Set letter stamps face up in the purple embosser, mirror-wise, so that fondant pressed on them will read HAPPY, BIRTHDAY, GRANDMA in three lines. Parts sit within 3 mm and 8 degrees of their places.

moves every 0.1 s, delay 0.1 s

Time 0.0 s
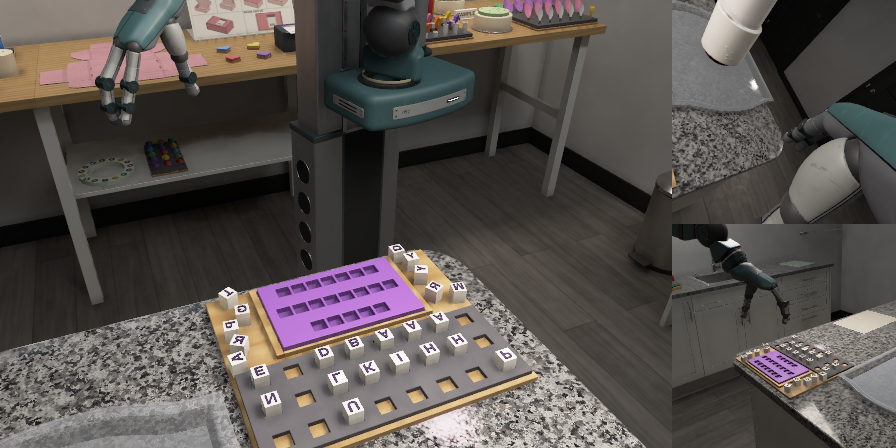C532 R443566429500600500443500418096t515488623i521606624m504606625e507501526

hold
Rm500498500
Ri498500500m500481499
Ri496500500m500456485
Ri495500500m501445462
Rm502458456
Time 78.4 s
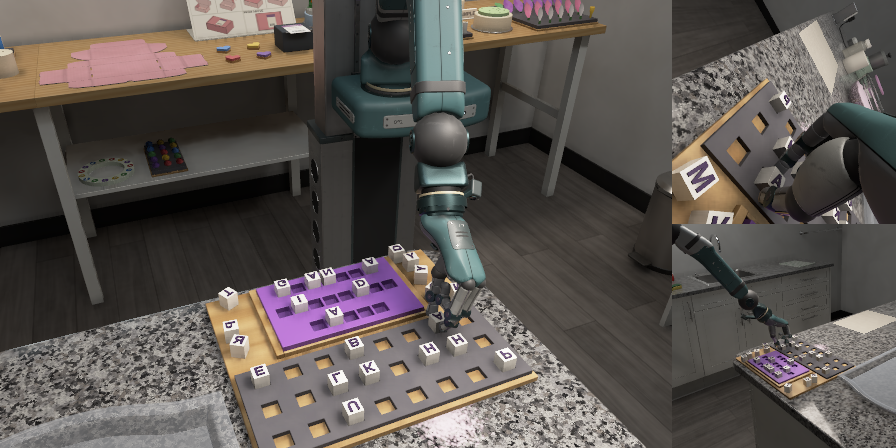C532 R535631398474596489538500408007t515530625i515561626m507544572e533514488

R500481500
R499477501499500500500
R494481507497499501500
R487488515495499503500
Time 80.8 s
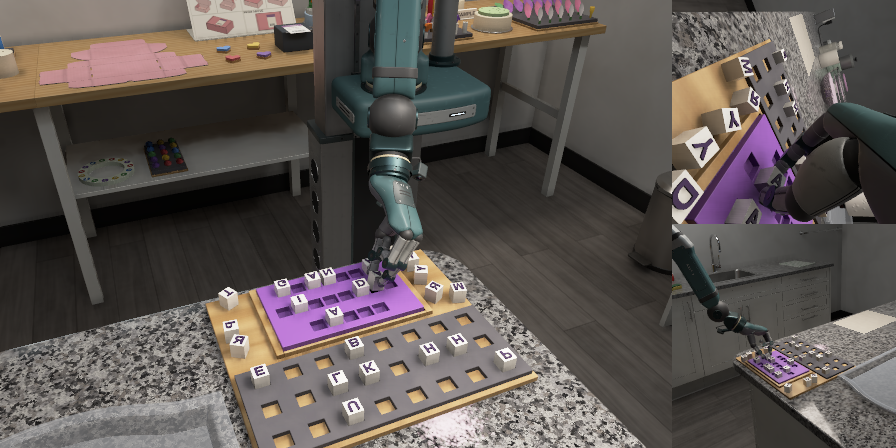C532 R516629419462589476538491408007t515530625i515561626m507544569e526505499

R498503496509501498500
R498502496509501498500
hold
hold
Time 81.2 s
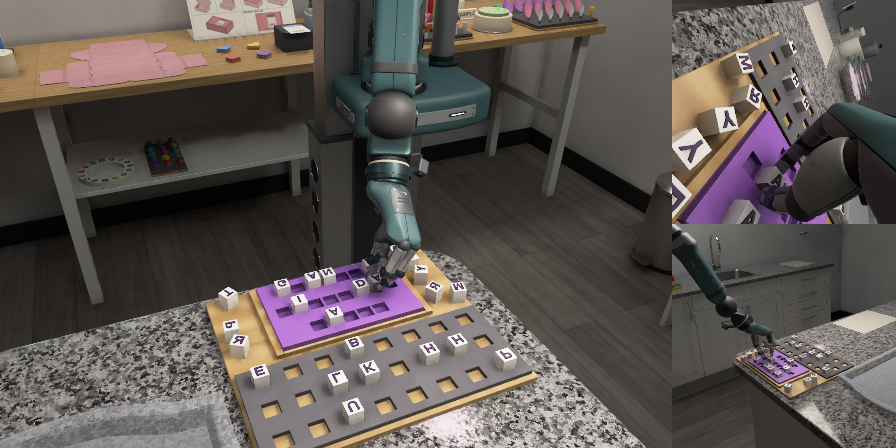C532 R515630418464592488536502407007t515530625i515561626m507544569e526506498

R500500500500500500500
hold
Rt500503499i500497499m500500499
Rt500501500i500499500
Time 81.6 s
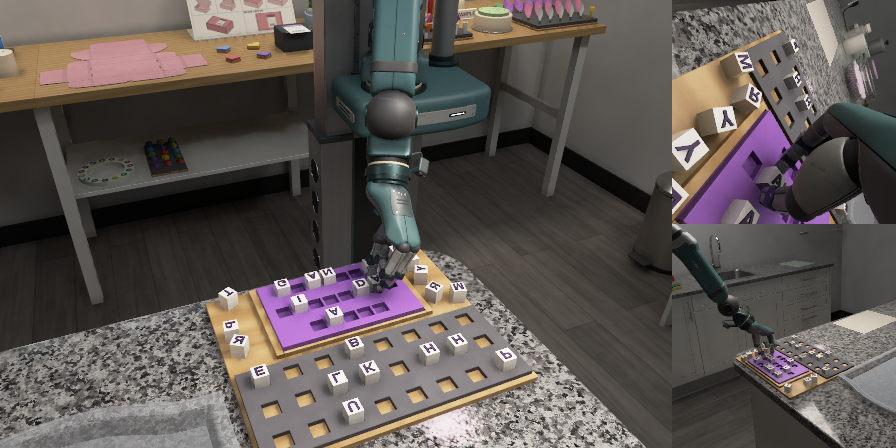C532 R515630417464593490536504407007t515530625i515561626m507544569e525506498

Rt500499500i500501500m500500501
Rt500497500i500503500m500500501
Rt500495500i500505500
Rt500495500i499507500m500500502
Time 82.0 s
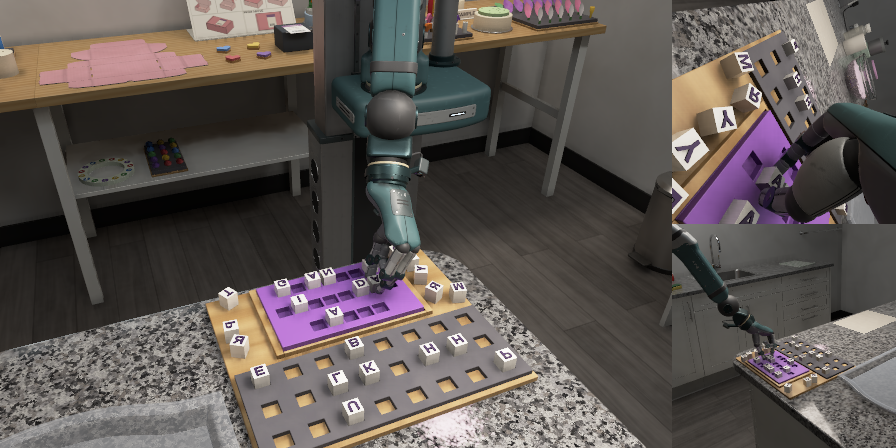C532 R515630417464593490536504407009t515529625i515562626m507544570e525506498

Rt500498500i499505500
Ri500502500m499500502
Rm499500502
hold
Rm500500502
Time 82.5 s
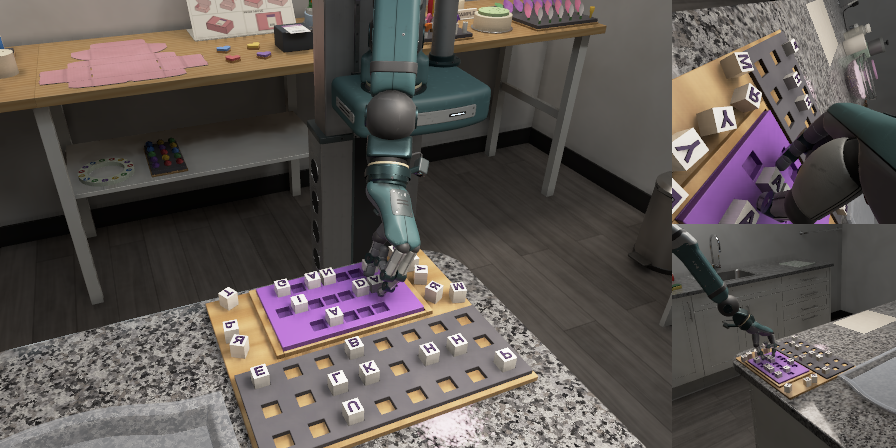C532 R515630417464593490536504407016t515525625i515568626m506544573e525506498

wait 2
R500499500
R500497500
R500491500
R501486500
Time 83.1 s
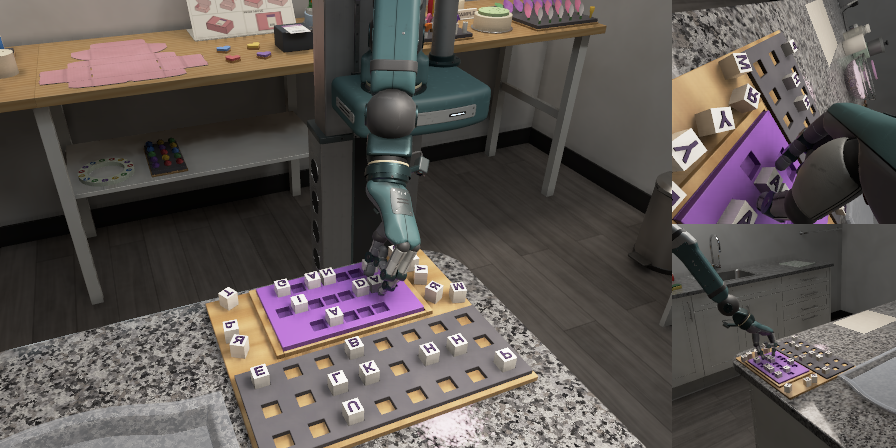C532 R515629417464593490536504407016t515525625i515568626m506544574e525506499

R510486499502496501500
R522490497505491503500
R537495496507485505500
R545498494508481506500
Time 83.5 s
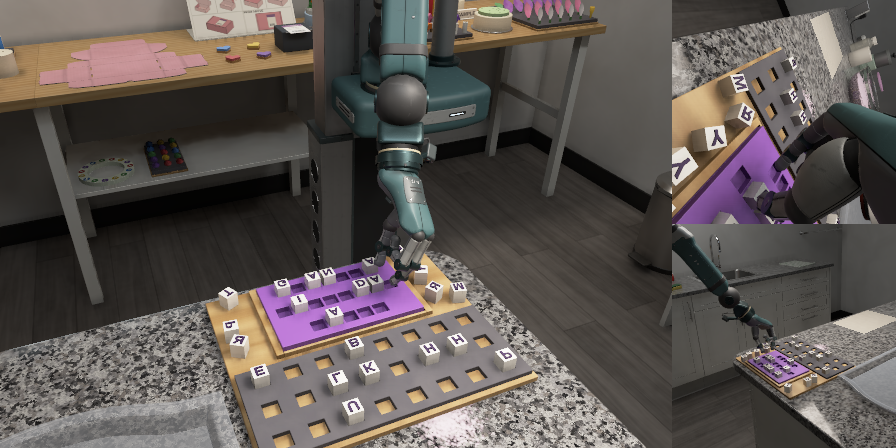C532 R521624417462592491544509410016t515525625i515568626m506544574e527504502

R542502496508483505500
R533504496506487504500
R519503498503493502500
R508501500501497501500
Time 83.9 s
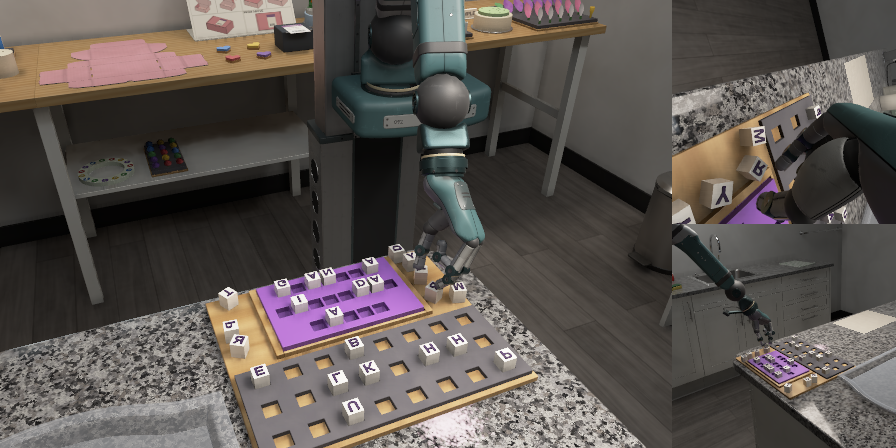C532 R535625415458590491561520423016t515525625i515568626m506544574e533505500

hold
hold
hold
hold
R500508499
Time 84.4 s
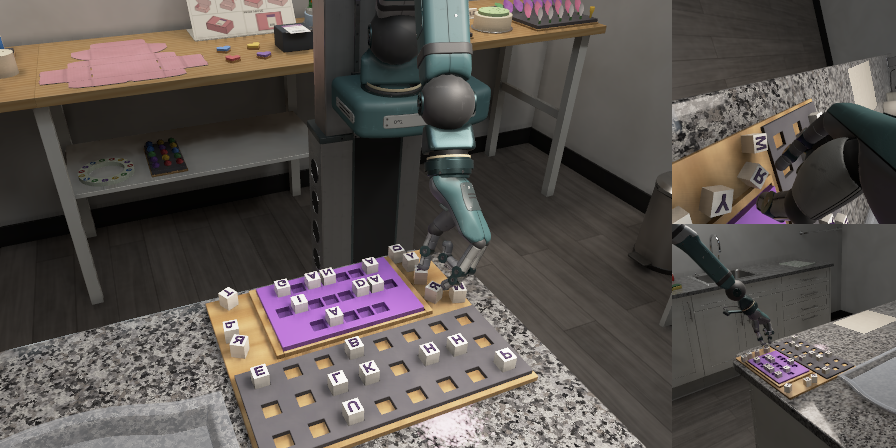C532 R536625415458590491562521424016t515525625i515568626m506544574e534506499

R501515499500501499500
R501516499
R500512500t500506500i500494500
hold
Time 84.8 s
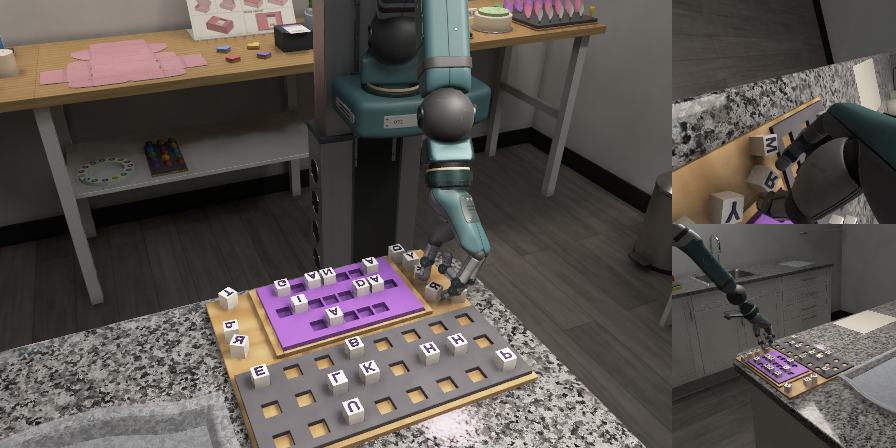C532 R536630415458591491561521424015t515525625i515568626m506544574e534508496

Rt500506500i500493500
R500500500t500506500i500493500
Rt500503499i500495499
Rt501504498i501495498m500499498
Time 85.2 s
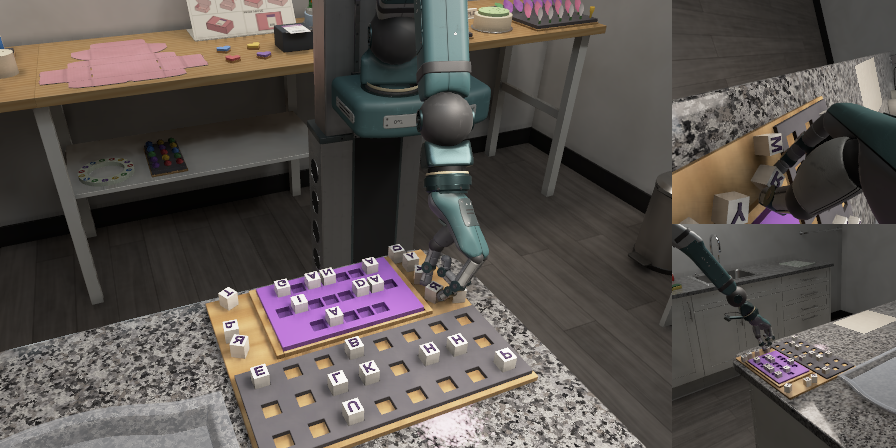C532 R536631415458590491561520424008t515530625i515562627m506544574e534508495

R500499500m500500497
R500494500
R500488500t500504499m500500497
R500481500
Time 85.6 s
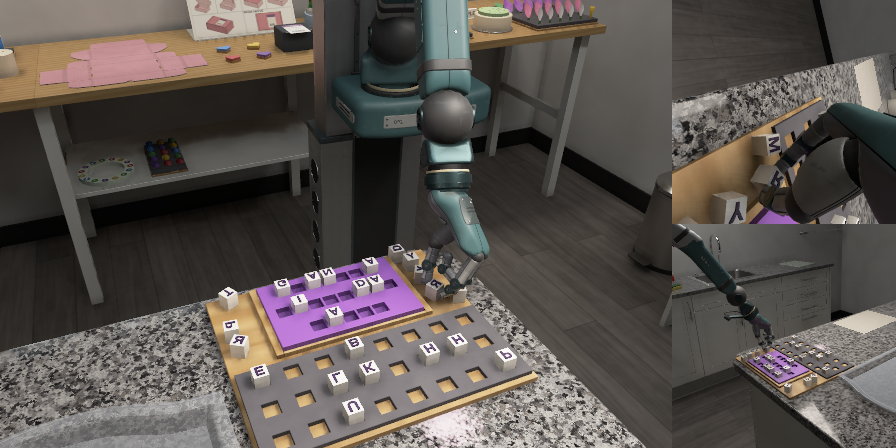C532 R536630415458590491561520424007t515530624i516562626m506544571e534508496

R499478500501501500500
R496482499503506497500m500500498
R492491499504513494500
R487496498506520491500
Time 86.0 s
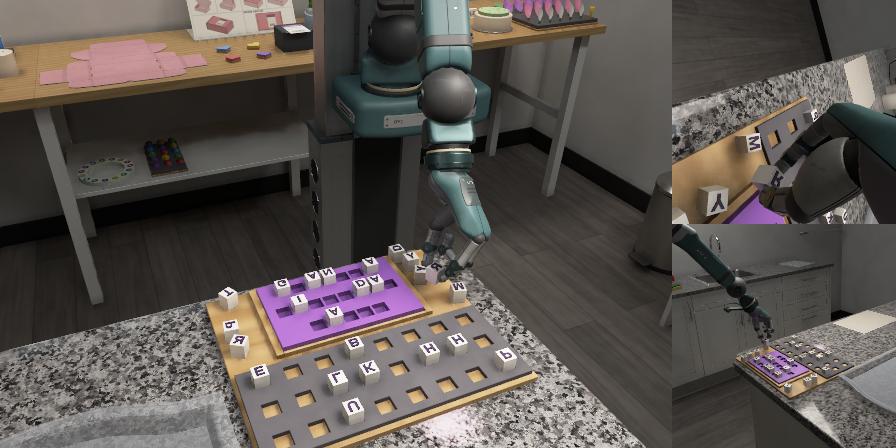C532 R536623415460592495558521421007t515530624i516562626m506544569e534505500

R484497497508525489500
R481496497509530488500
R480496498508532487500
R479497499508534488500
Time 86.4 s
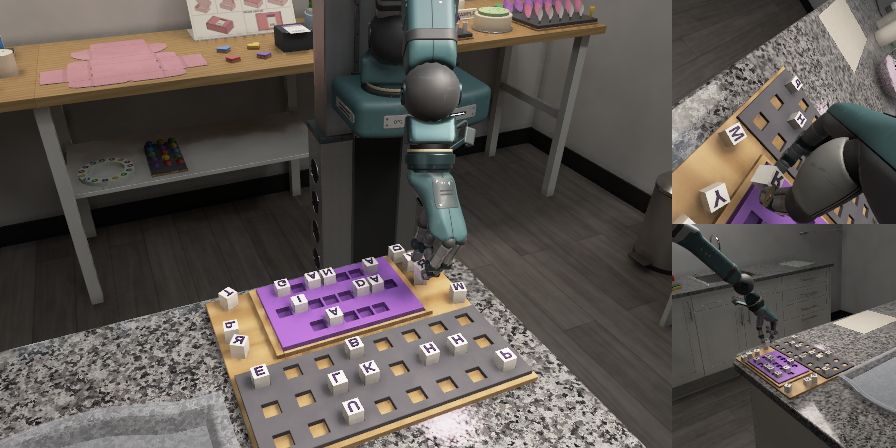C532 R530621415478596517529523407007t515530624i516562626m506544568e531506499

R478498499508534489500
R478498499509534489500
R478498500508535490500
R478499501508535491500
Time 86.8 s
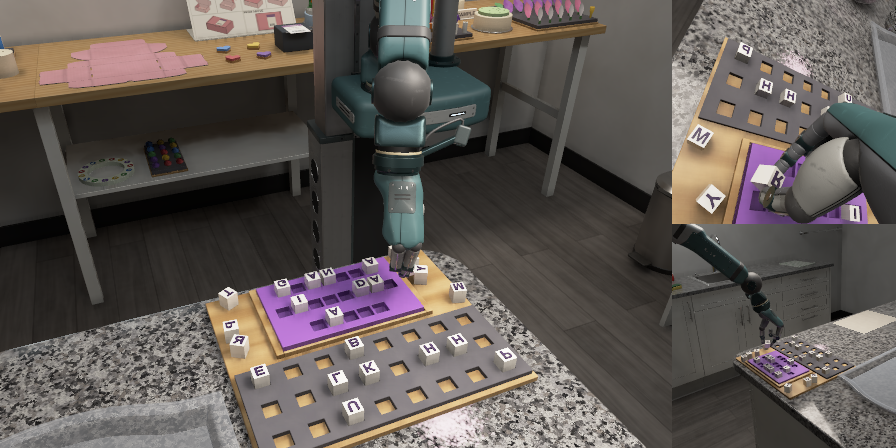C532 R523620415506594533487533407007t515530624i516562626m506544568e526508496

R479499502508535492500
R479500502508535492500
R479500502508535493500
R479500502508534494500
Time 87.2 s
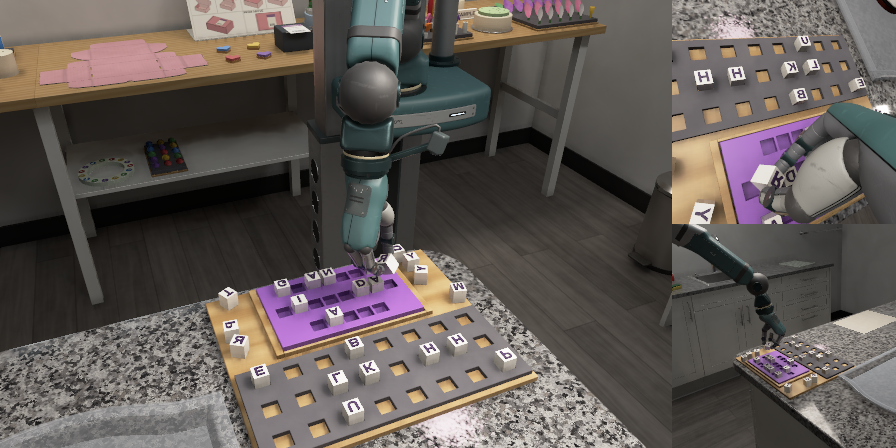C532 R515620416534588533450547427007t515530624i516562626m506544568e522510494

R480500503508534495500
R481501503508535495500
R481501504509535496500
R482501504509534497500
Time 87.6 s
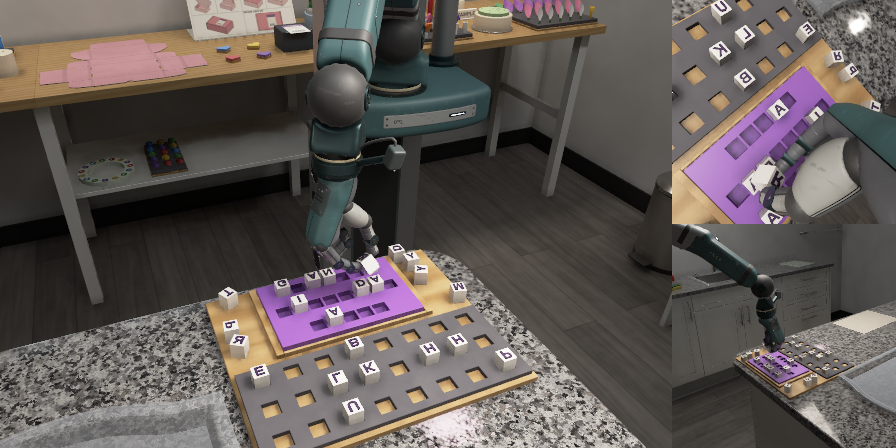C532 R508620416554582520426558465007t515530624i516562626m506544568e518512492

R483502504509533498500
R483501503509534499500
R484501504509534500500
R484502503510533501500
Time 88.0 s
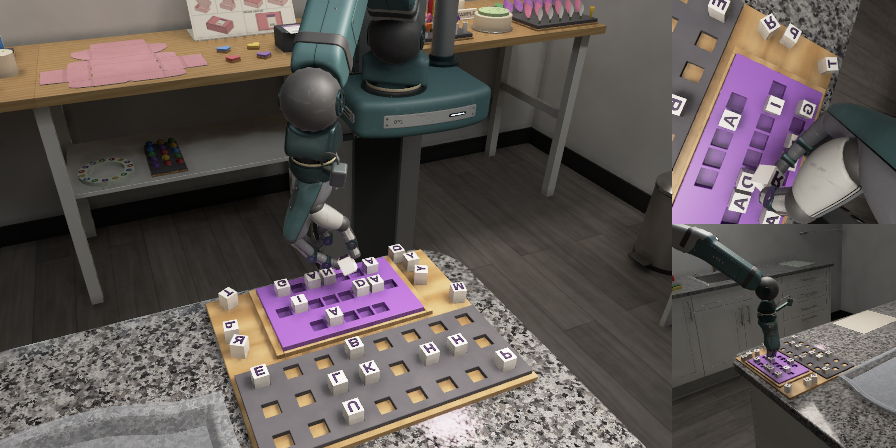C532 R501620417562579502422561510007t515530624i516562626m506544568e514515490

R485502503510532501500
R485502503510532502500
R486502503510532503500
R487502502511531504500
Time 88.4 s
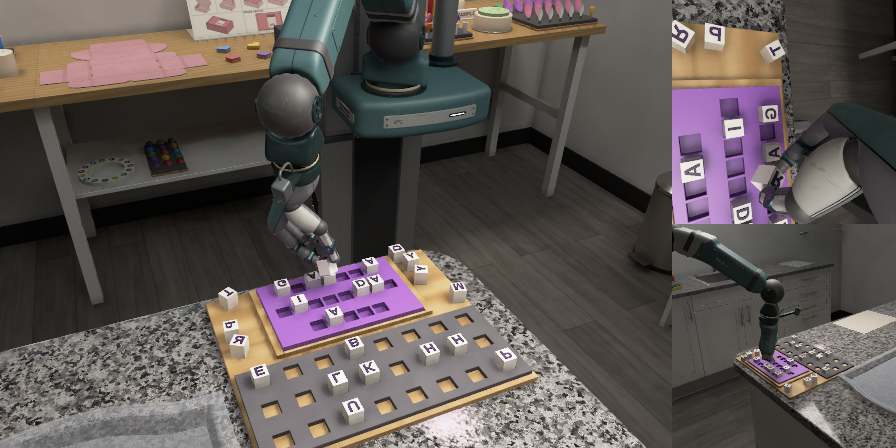C532 R495621418557581485435556552007t515530624i516562626m506544568e511518488

R487503502512530504500
R487503501511529505500
R488503501510526505500
R491502501509521505500
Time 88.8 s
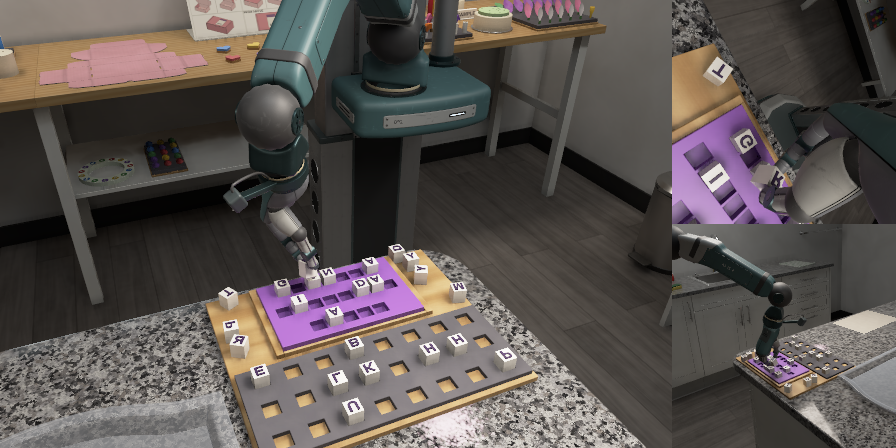C532 R488622419544587477461542582007t515530624i516562626m506544568e508523484

R494502500507516504500
R496501500504509503500
hold
hold
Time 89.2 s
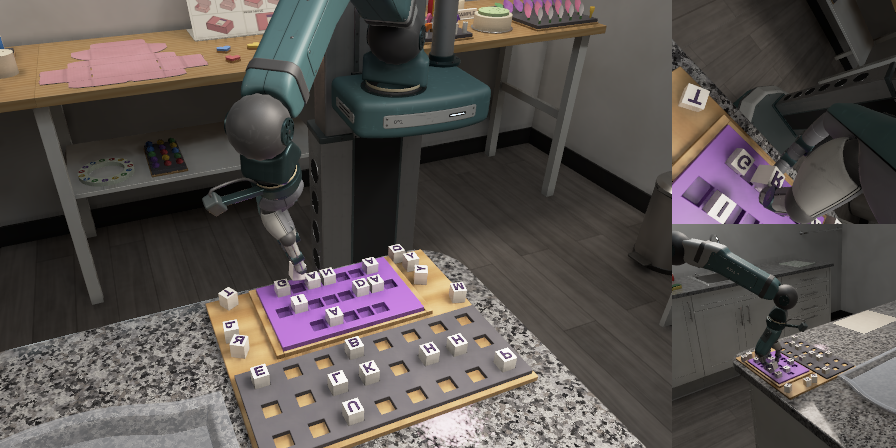C532 R486623419535591476476533591007t515530624i516562626m506544568e506527482

R501500500500500500500
hold
hold
R499507499503498498500
R499513499505497497500
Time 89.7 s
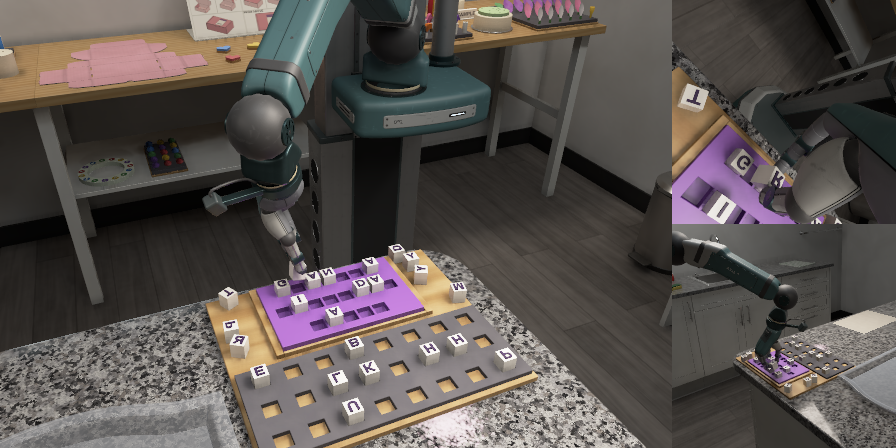C532 R486623419535591476476533591007t515530624i516562626m506544568e506527481

R499514498
R499509500501499499500
R500504502
R500503502501500499500
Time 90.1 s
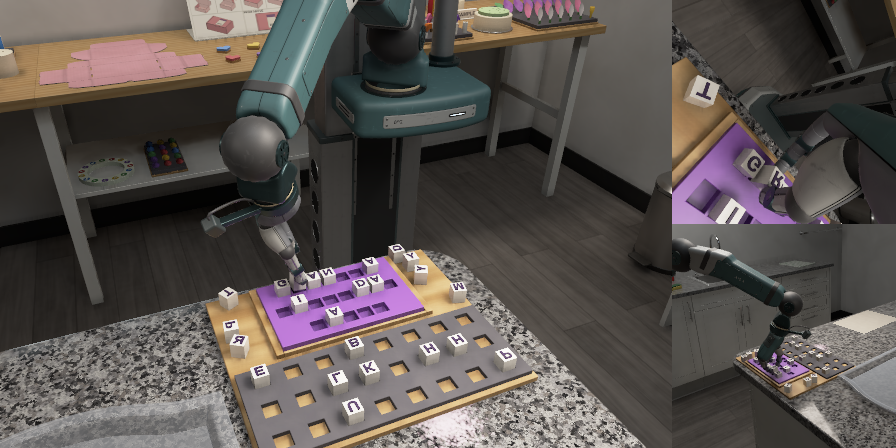C532 R486628418539590482474530592007t515530624i516562626m506544568e505532478

R499503498507500497500
R498504495513500495500
R498505494514500495500
R499505496512500496500
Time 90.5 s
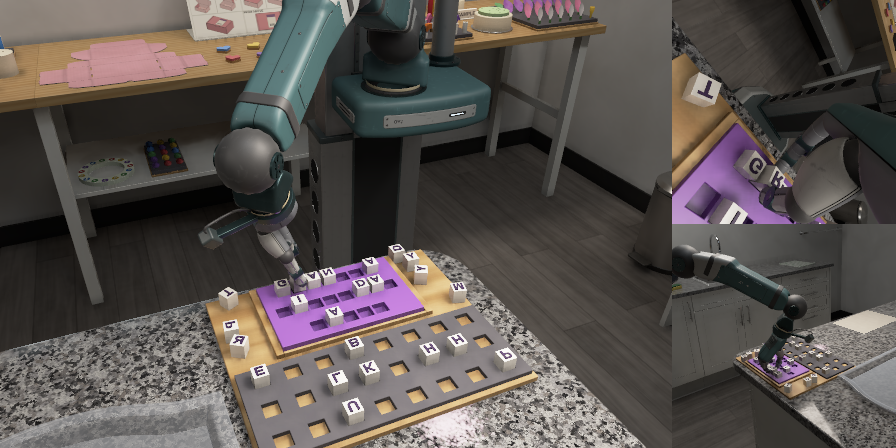C532 R485629418542590490475522594007t515530624i516562626m506544568e503539475

hold
R500501500503500499500
hold
hold
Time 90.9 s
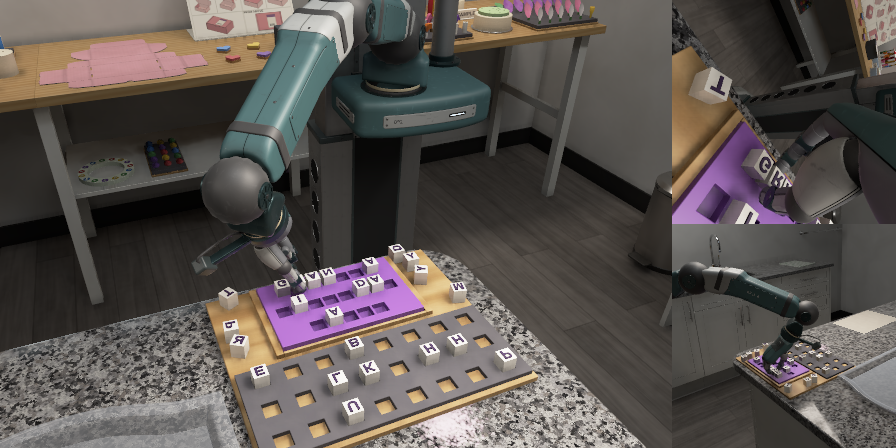C532 R485630418545589500476513596007t515530624i516562626m506544568e502550471

Rt499503500i500496499
Rt500501500i500499500
Rt500499500i500501500
Rt500497500i500503500
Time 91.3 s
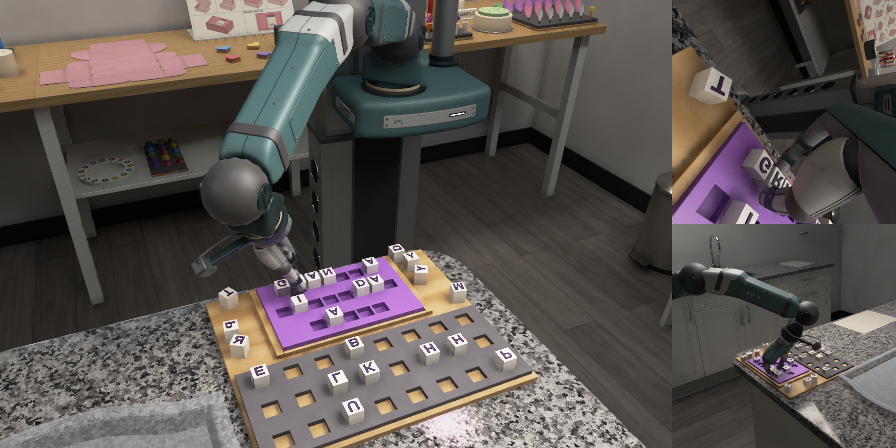C532 R485630418545589500476512596008t515530624i515562626m506544568e502550471

Rt500496500i500505500
Ri500504500
Rt501499500i500504500
Ri500503500
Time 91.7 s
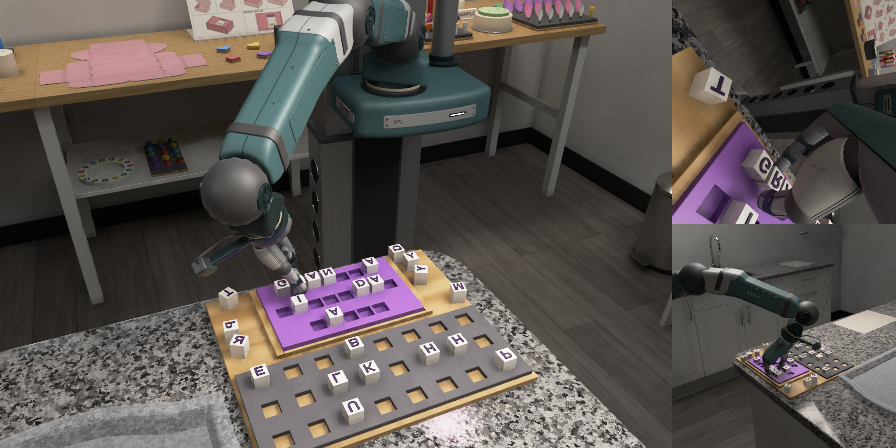C532 R485630418545589500476512596013t515526624i516566626m506544568e502550471

hold
Ri500502500
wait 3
R500499500i499502500
R500497500
R500491500i499500500m500500501
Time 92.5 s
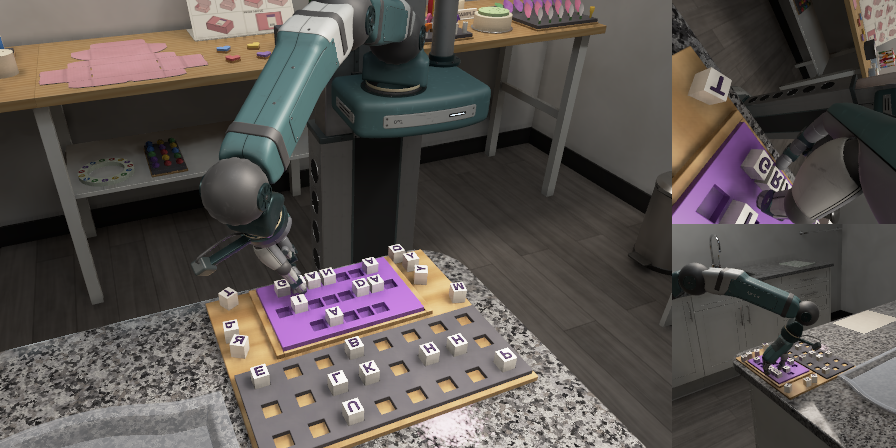C532 R485630418545589500476512596015t515526624i515569625m506544568e502550471

R499485499499499500500i500499500m500500502
R496486497494496498500i500498500
R493491495489491496500m500500502
R489495492484486495500m500500502
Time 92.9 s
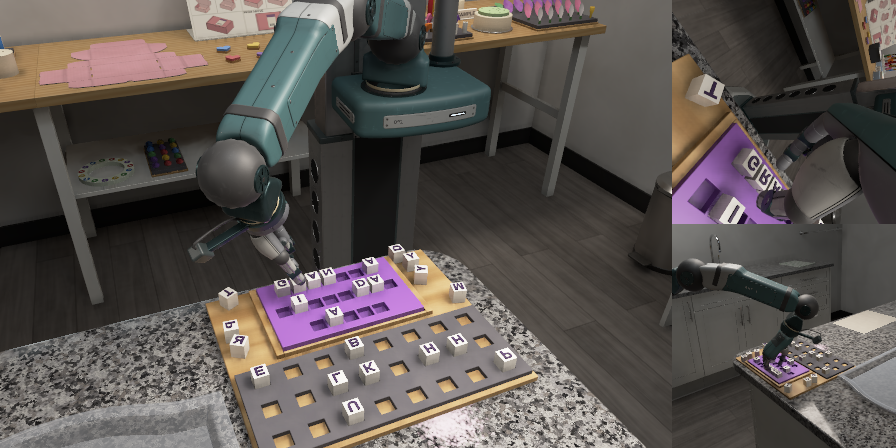C532 R484625417547588497473518594015t515526624i515569626m506544570e502547472

R487495489480482495500m500500502
R485495486477478496500m500500502
R484495485476475498500m500500502
R483496484476473500500m500500502
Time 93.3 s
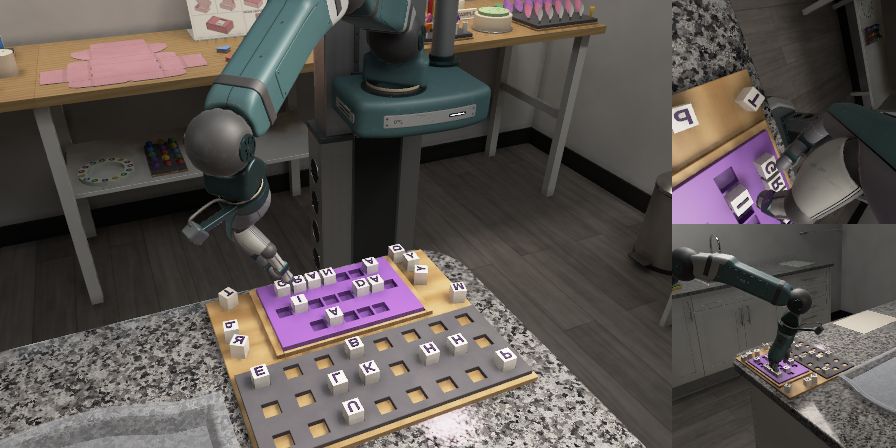C532 R479623412555582487451545575014t516526624i515568626m506543572e501538476

R484498484477472502500
R485499484478472504500
R485500484479471507500
R485501483479471509500
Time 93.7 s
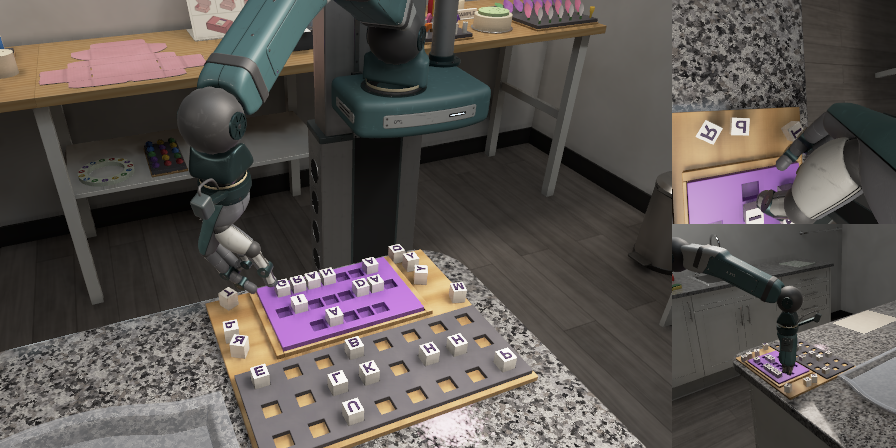C532 R473622405559579484428560533014t516526624i515568626m506543574e500531481

R485502483481471511500
R486503484483472513500
R488504485485474513500
R490504488488479512500
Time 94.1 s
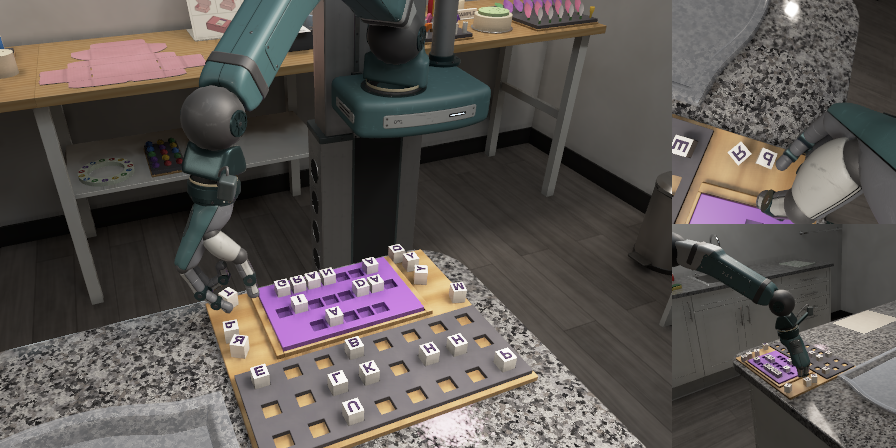C532 R466623398552584486415550486014t516526624i515568626m506543574e500527484

R492503491491484510500
R496502495495491506500
hold
hold
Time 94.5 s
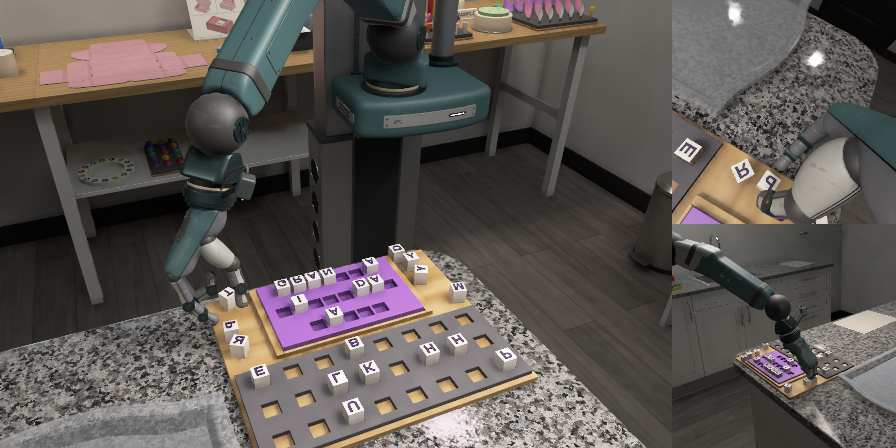C532 R464624395544589487414538465014t516526624i515568626m506543574e499526485

R500500500
R500502500
R500510500
R500517501499501500500
R500519501
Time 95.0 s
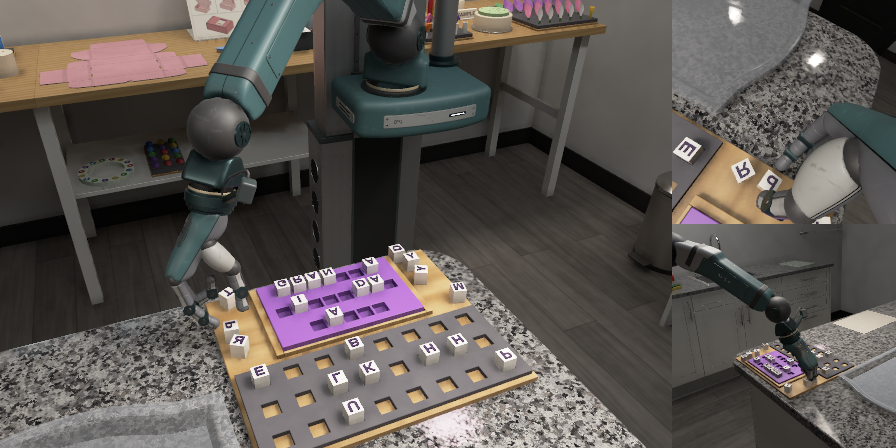C532 R464627395544589487414538465014t516526624i515568626m506543574e499527485

R500514500t499505500i500494500
R500507500
Rt500505500i501494500
R500500500t501500500i500498500
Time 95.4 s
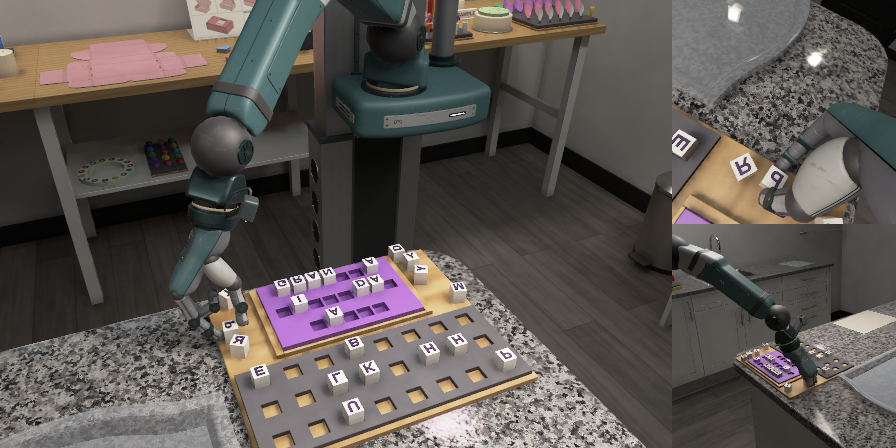C532 R464632395544589486414537465009t515530625i515564626m506543574e499529483

Rt501504499i501495499m500500499
Rm500500497
R500499500t500506499i501494499
R500494500t500505499m500500497
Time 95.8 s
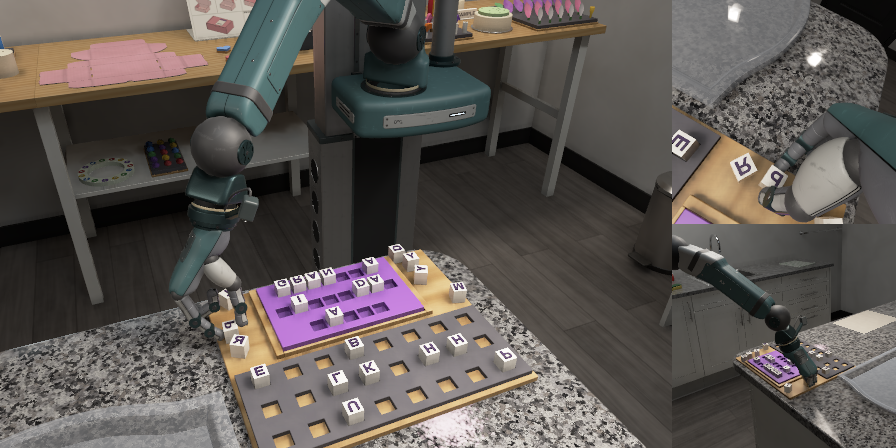C532 R464632395544589485414537465008t515530624i516563626m507544572e499529483

R500488500m500500497
R500481500
R501477500501499500500
R504482499502494501500
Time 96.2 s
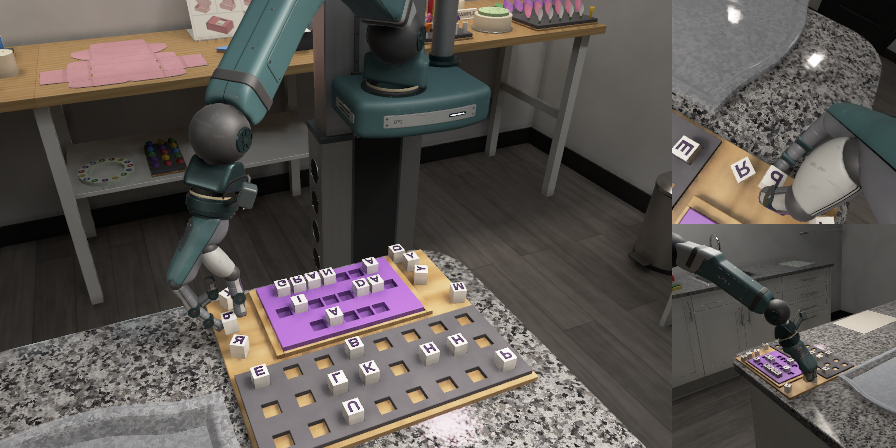C532 R464626395544589485414537465007t515531625i516563626m507544569e499527485

R508491498503487503500
R512496496505480505500
R515496496506475506500
R518497496507471506500
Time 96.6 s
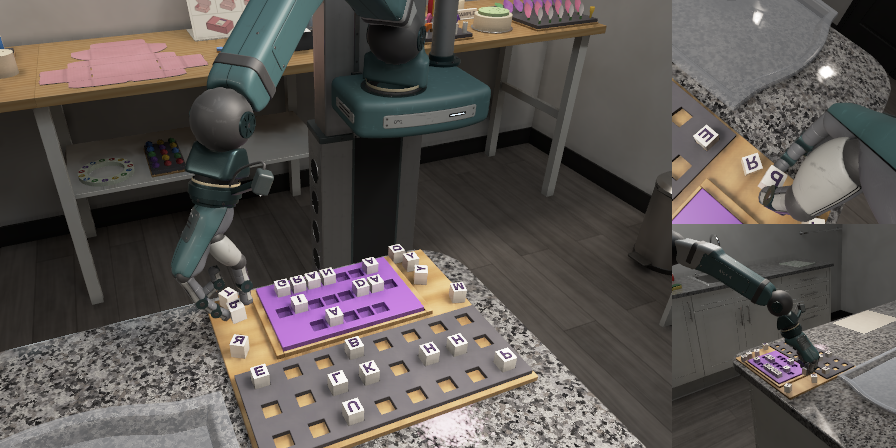C532 R467622395541591499421535450007t515531625i516563626m507544569e501526485

R520498495507469507500
R521499495507467507500
R522499496507467507500
R523500496507467506500
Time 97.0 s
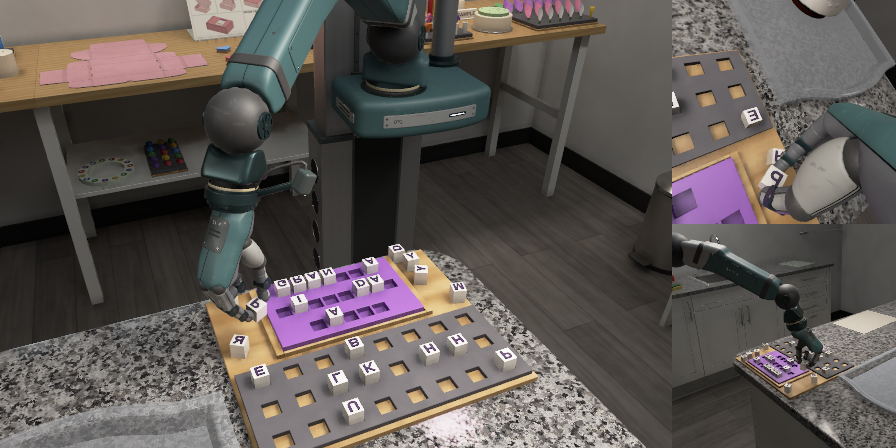C532 R474622394527593524446535423007t515531625i516563626m507544569e503528482

R522502496506467506500
R521503497506468505500
R520503498505471505500
R517503498504476504500
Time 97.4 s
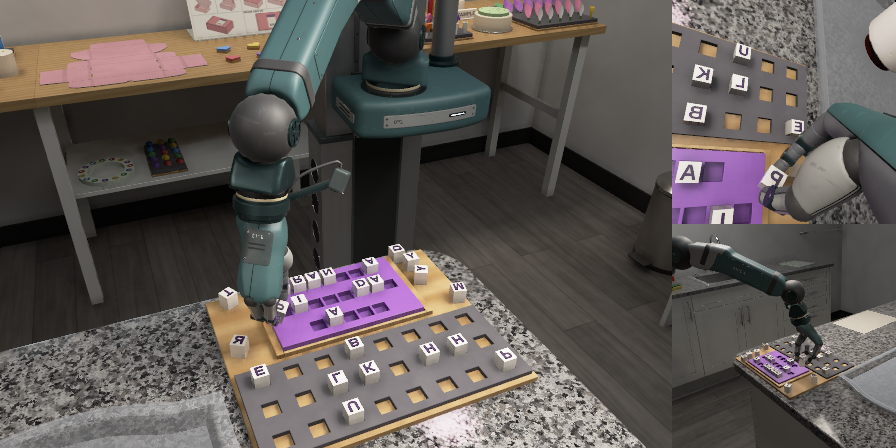C532 R482622394504592540482540410007t515531625i516563626m507544569e507531478

R513503498503481503500
R507502499502489501500
hold
hold
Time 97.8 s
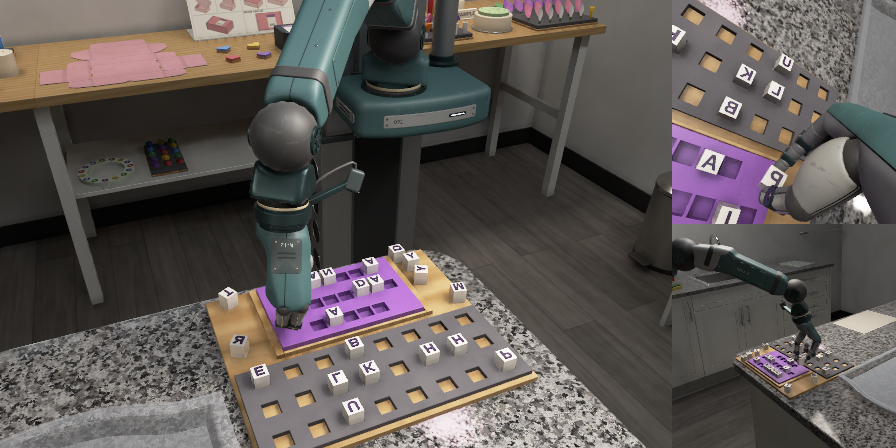C532 R486623393492590543501543410007t515531625i516563626m507544569e510532476

R501507500501496500500
R501513500502492501500
R501514500502493501500
R500508500t500503499i500496498
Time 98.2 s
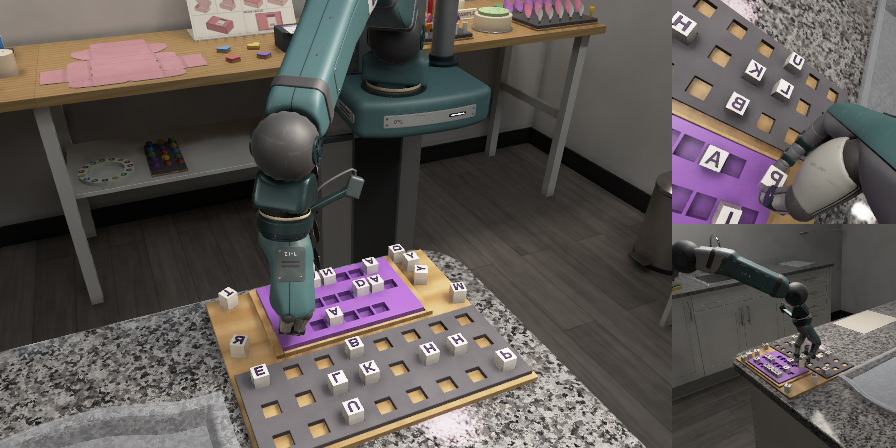C532 R486627393488589544507544411007t515531625i516563626m507544569e510534475

Rt500501500i500499500
Rt500499500i500502500
Rt500497500i500504500
Rt500495500i500506500
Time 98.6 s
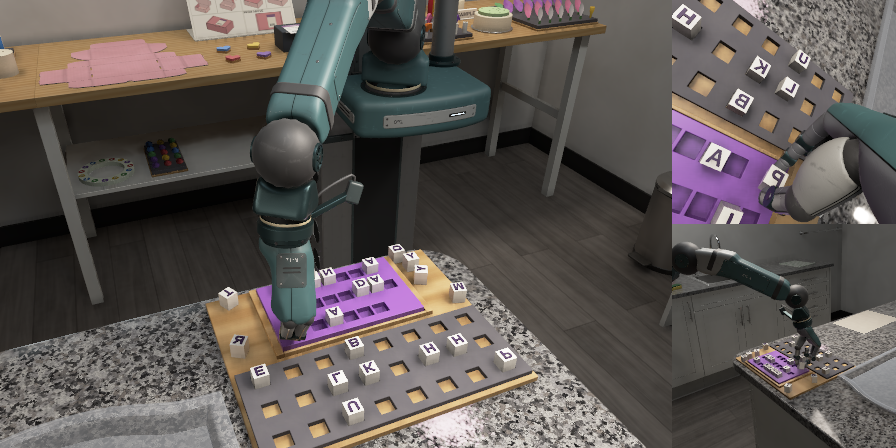C532 R486628393487589544508545411008t515530625i516563626m507544569e510535475

Rt500493500i500507500m500500502
Rt500496500i500504500
Rm500500502
Rm500500502
Rm500500502
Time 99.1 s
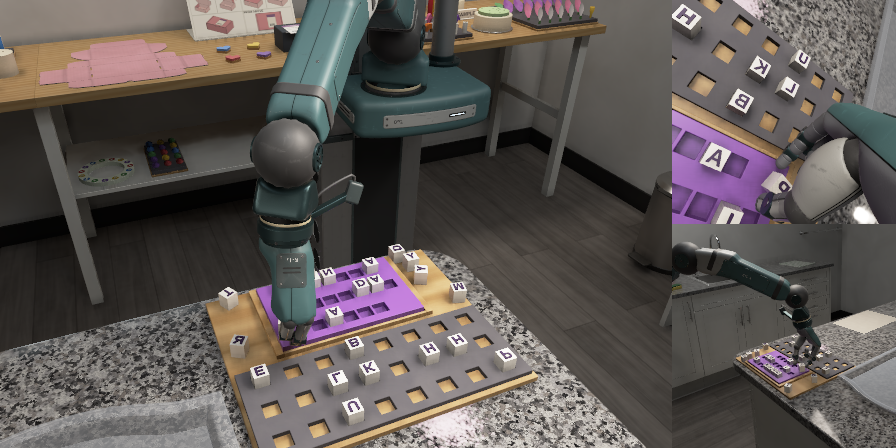C532 R486628393487589544508545411018t515524624i516570626m507544571e510535475

Rm500500502
R500499500m500500502
Rm500500502
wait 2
R500496500t500503499i500496499
R500491500t500505499i500494499m500500498
